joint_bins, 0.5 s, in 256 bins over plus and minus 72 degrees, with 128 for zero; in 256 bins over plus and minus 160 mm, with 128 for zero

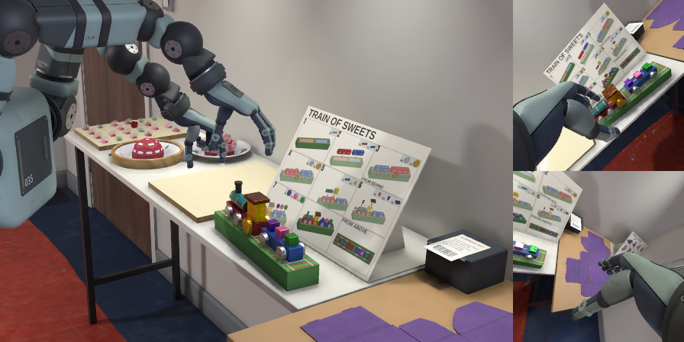R joints 152 11 48 87 55 -26 -15, 550 -89 328, 0 0 -100, 100 0 0, 81, tips 13 -10 103, 18 89 104, 3 90 105, -11 90 102. L joints 167 5 36 129 44 -14 49, 442 137 223, 9 -12 -99, -81 -59 0, 40, tips 13 -3 105, 13 -75 105, 6 -36 63, -8 -34 55. Torso joints 625. Base. Camera 729 -1238 685, -12 94 -33, 99 13 1

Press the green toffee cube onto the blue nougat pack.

128 128 128 128 128 128 128 255 128 128 128 128 128 128 128 128 128 128 128 128 127 130 131 129 132 128 128 127 128 128 128 128 128 128 128 128 128 128 128 128 127 128 128 128
